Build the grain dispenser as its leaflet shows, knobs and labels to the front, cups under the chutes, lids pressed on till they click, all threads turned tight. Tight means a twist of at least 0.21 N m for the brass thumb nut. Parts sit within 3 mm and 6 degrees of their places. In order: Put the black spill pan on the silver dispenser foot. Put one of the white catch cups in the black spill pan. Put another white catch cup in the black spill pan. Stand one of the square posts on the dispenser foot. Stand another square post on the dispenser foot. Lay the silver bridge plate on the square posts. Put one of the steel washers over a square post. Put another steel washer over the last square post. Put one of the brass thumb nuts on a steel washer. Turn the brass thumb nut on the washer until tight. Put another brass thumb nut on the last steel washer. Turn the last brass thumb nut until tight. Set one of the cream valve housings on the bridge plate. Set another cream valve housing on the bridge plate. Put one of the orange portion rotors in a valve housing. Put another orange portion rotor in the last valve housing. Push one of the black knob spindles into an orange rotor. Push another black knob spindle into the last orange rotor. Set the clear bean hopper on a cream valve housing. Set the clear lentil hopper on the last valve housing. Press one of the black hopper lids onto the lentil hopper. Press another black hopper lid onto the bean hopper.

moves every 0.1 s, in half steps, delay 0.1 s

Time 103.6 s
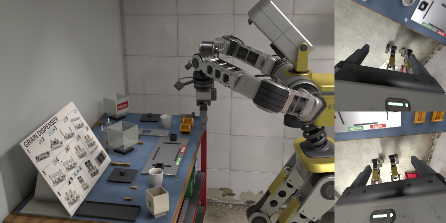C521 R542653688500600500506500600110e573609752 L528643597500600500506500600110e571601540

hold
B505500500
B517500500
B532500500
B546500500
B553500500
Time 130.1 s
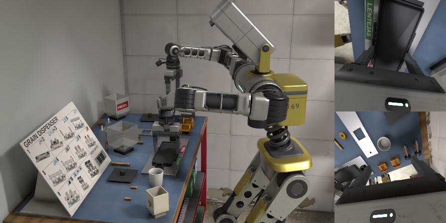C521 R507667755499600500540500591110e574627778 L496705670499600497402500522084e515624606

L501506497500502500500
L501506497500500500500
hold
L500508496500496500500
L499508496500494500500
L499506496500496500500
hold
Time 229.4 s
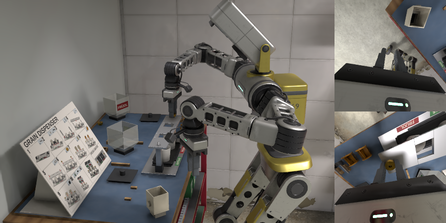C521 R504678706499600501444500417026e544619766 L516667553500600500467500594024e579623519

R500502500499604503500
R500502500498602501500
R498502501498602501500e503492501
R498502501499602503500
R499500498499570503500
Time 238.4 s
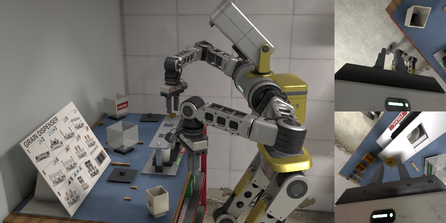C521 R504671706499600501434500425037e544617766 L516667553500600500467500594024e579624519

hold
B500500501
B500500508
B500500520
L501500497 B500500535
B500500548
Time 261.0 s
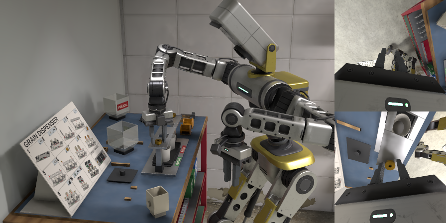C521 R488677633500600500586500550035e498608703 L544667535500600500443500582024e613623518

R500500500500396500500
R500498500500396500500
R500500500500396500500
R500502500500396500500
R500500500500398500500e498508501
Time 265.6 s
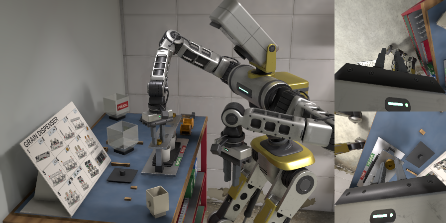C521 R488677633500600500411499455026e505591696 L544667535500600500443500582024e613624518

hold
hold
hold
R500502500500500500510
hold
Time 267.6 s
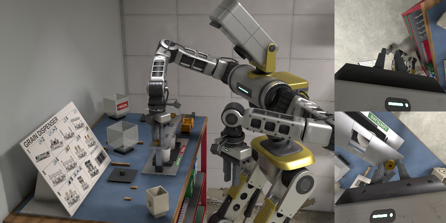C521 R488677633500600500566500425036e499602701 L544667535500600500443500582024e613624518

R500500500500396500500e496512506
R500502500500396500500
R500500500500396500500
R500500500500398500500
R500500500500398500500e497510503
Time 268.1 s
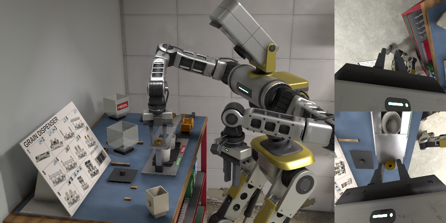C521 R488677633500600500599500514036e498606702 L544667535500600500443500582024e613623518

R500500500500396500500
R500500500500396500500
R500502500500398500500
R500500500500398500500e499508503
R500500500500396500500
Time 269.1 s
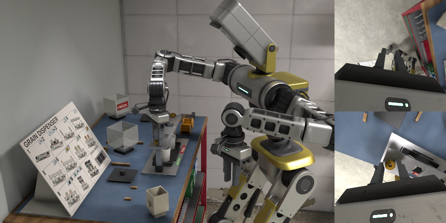C521 R488677633500600500449500586036e496613704 L544667535500600500443500582024e613624518

R500500500500420500500
R500500500500462500500
hold
hold
R500500500500500500486
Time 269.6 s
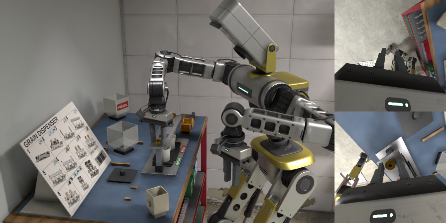C521 R488677633500600500416500555036e496614704 L544667535500600500443500582024e613624518

hold
hold
hold
R500502500500524500494
R500502500500566500500
R500502500500594500500
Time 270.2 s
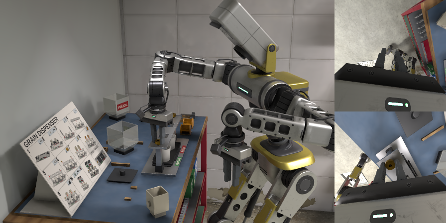C521 R488677633500600500425500566026e496614704 L544667535500600500443500582024e613624518

R500502500500602500500
R500502500500604500500e503486497
R500502500500604500500
R500502500500602500500
R500502500500602500500
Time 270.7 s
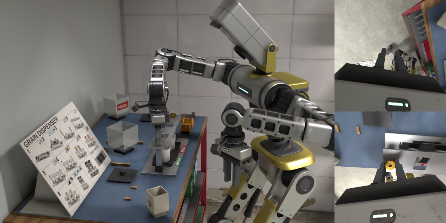C521 R488677633500600500502500600026e497611704 L544667535500600500443500582024e613624518

R500502500500604500500
R500502500500604500500e504484499
R500502500500604500500
R500502500500604500500
R500502500500602500500
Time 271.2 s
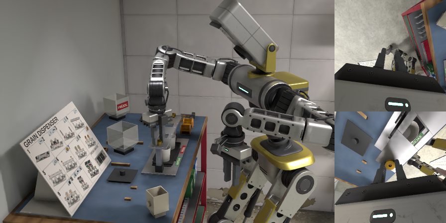C521 R488677633500600500589500546026e498608703 L544667535500600500443500582024e613624518

R500502500500602500500e505482496
R500502500500604500500
R500502500500604500500
R500502500500604500500
R500502500500604500500
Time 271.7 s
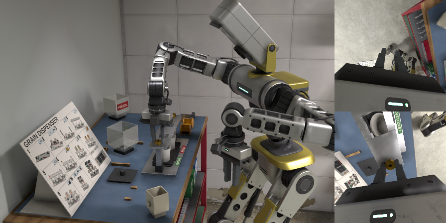C521 R488677633500600500587500452026e499604702 L544667535500600500443500582024e613623518

R500502500500604500500e508480493
R500502500500604500500
R500502500500602500500
R500502500500602500500
R500502500500604500500
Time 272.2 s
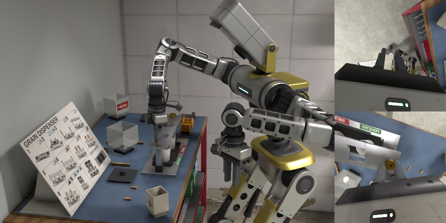C521 R488677633500600500509500400026e501599700 L544667535500600500443500582024e613624518

R500502500500604500500
R500502500500604500500e512474487
R500502500500604500500
R500502500500602500500
R500502500500602500500
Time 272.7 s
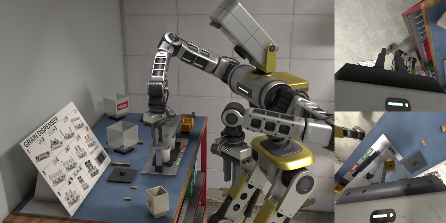C521 R488677633500600500428500431026e503594698 L544667535500600500443500582024e613624518

R500502500500580500500
R500502500500538500500
R500502500500510500500
hold
hold
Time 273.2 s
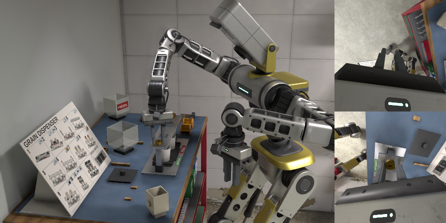C521 R488677633500600500402500480026e505590695 L544667535500600500443500582024e613624518

R500502500500498500510
hold
hold
hold
R500498500500476500500
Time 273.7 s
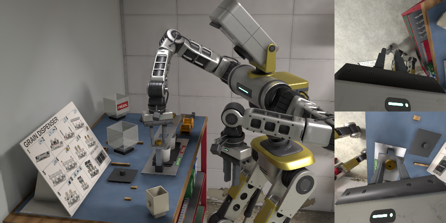C521 R488678633500600500402500480036e505591695 L544667535500600500443500582024e613624518

R500498500500434500500
R500500500500406500500
R500502500500398500500
R500500500500398500500
R500500500500398500500
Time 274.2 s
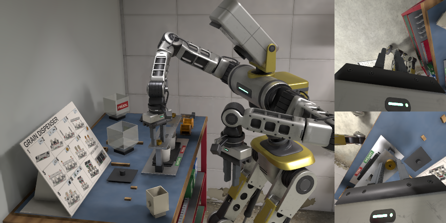C521 R488677633500600500440500420036e502596699 L544667535500600500443500582024e613624518

R500500500500396500500e492516507
R500500500500396500500
R499500498500396500500
R500500500500398500500
R500500500500398500500
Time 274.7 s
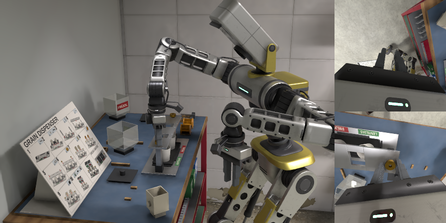C521 R488677633500600500524500403036e500600700 L544667535500600500443500582024e613623518

R500500500500396500500e496514506
R500502500500396500500
R500500500500396500500
R500500500500398500500
R500500500500398500500e497510503
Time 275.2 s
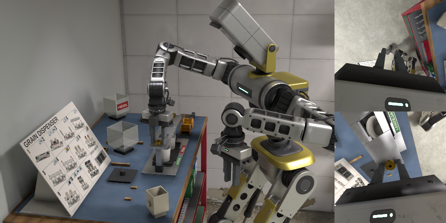C521 R488677633500600500597500475036e498606702 L544667535500600500443500582024e613624518

R500500500500396500500
R500500500500396500500
R500502500500396500500
R500502500500396500500
R500500500500398500500e498506501
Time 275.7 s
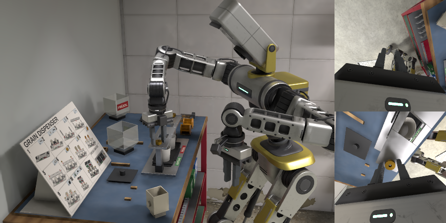C521 R488677633500600500575500567036e497610703 L544667535500600500443500582024e613624518

R500500500500398500500
R500498500500396500500
R500500500500396500500
R500500500500396500500
R500500500502398499500e499506496
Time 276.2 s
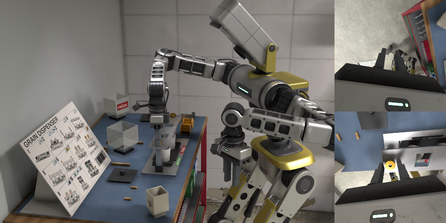C521 R488677633500600500486500599036e496613704 L544667535500600500443500582024e613624518

R500500500502398499500
R500500500500396500500
R500502500500420500500
R500502500500462500500
hold
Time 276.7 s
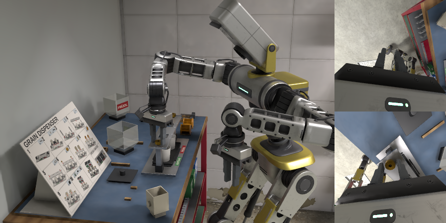C521 R488677633500600500417500556036e496615704 L544667535500600500443500582024e613624518

hold
R500500500500500500465
hold
hold
hold
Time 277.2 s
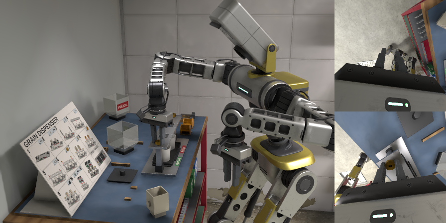C521 R488677633500600500416500554025e496615704 L544667535500600500443500582024e613624518

R500500500500524500500
R500500500500566500500e502488499
R500500500500594500500
R500500500500602500500
R500500500500604500500
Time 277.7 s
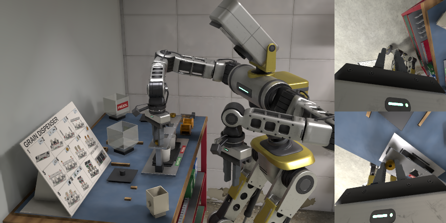C521 R488677633500600500463500593025e496613704 L544667535500600500443500582024e613623518

R500500500500604500500
R500500500500604500500e504484499
R500500500500604500500
R500500500500604500500
R500500500500604500500
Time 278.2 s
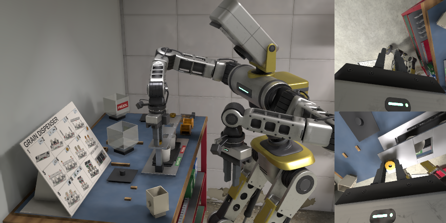C521 R488678633500600500549500587025e497611704 L544667535500600500443500582024e613624518

R500500500500604500500
R500500500500604500500e505482496
R500500500500604500500
R500500500500604500500
R500500500500602500500
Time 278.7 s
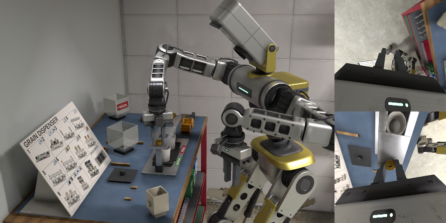C521 R488678633500600500600500497025e498607703 L544667535500600500443500582024e613624518

R500500500500602500500
R500500500500604500500e506480493
R500500500500604500500
R500500500500604500500
R500500500500604500500
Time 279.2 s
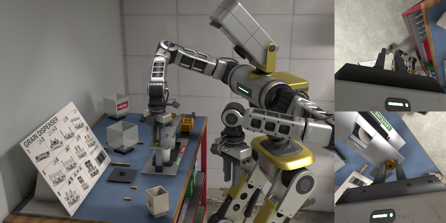C521 R488678633500600500562500421025e499603701 L544667535500600500443500582024e613624518

R500500500500594500500
R500500500500576500500
R500500500500562500500e507484495
R500500500500560500500
R500500500500548500500
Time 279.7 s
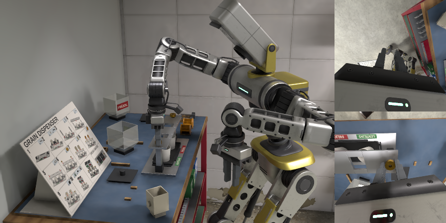C521 R488678633500600500494500400027e500599700 L544667535500600500443500582024e613624518

R500500500500524500500
hold
hold
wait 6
R500500500500524500500
R500500500500544500500
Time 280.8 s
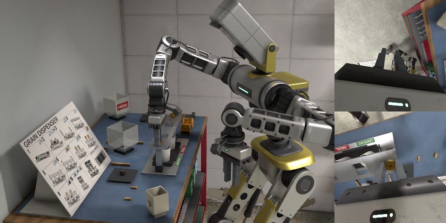C521 R488678633500600500479500402027e501598699 L544667535500600500443500582024e613624518

R500500500500534500500
hold
hold
hold
hold
R500500500500524500500
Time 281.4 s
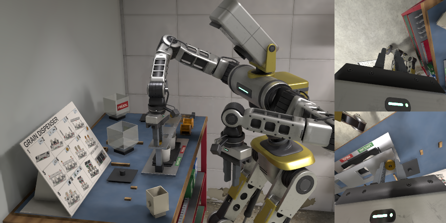C521 R488678633500600500458500409027e501597699 L544667535500600500443500582024e613624518

R500500500500542500500
R500500500500530500500
R500500500500510500500
hold
hold
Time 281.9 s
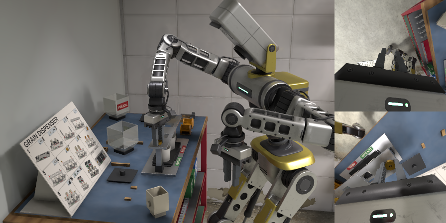C521 R488678633500600500441500420025e502596698 L544667535500600500443500582024e613624518

hold
R500500500500524500500
R500500500500544500500
R500500500500534500500
hold
R500500500500506500500
